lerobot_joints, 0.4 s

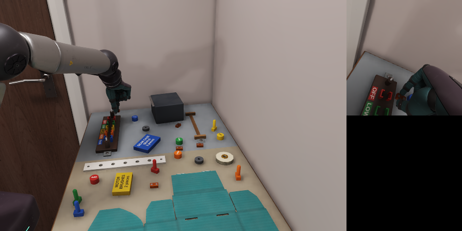R joints -33 34 46 85 -9 37 -20, 233 550 70, -6 0 -100, -7 100 0, 0, tips 15 36 125, 16 58 126, 6 44 65, -10 42 58, -22 41 52. Torso joints 529. Base. Camera 605 -289 483, -16 88 -45, 99 17 -3
{"j1.pos": -33.1, "j2.pos": 33.7, "j3.pos": 46.3, "j4.pos": 85.2, "j5.pos": -9.3, "j6.pos": 36.5, "j7.pos": -20.0, "grip.pos": 0, "thumb_x.pos": 14.6, "thumb_y.pos": 35.9, "thumb_z.pos": 124.8, "index_x.pos": 15.7, "index_y.pos": 58.5, "index_z.pos": 125.7, "middle_x.pos": 6.4, "middle_y.pos": 44.1, "middle_z.pos": 64.8, "ring_x.pos": -10.3, "ring_y.pos": 42.4, "ring_z.pos": 57.6, "little_x.pos": -21.7, "little_y.pos": 41.0, "little_z.pos": 52.4, "t1.pos": 529.5, "forward.pos": 0.0, "left.pos": 0.0, "turn_left.pos": 0.0}

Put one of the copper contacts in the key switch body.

{"j1.pos": -31.9, "j2.pos": 38.7, "j3.pos": 51.3, "j4.pos": 84.8, "j5.pos": -9.4, "j6.pos": 38.2, "j7.pos": -29.9, "grip.pos": 0, "thumb_x.pos": 15.6, "thumb_y.pos": 43.7, "thumb_z.pos": 122.7, "index_x.pos": 16.7, "index_y.pos": 51.4, "index_z.pos": 123.3, "middle_x.pos": 6.4, "middle_y.pos": 44.1, "middle_z.pos": 64.6, "ring_x.pos": -10.5, "ring_y.pos": 42.6, "ring_z.pos": 57.4, "little_x.pos": -21.3, "little_y.pos": 41.0, "little_z.pos": 52.3, "t1.pos": 529.6, "forward.pos": -0.1, "left.pos": 0.1, "turn_left.pos": 0.0}
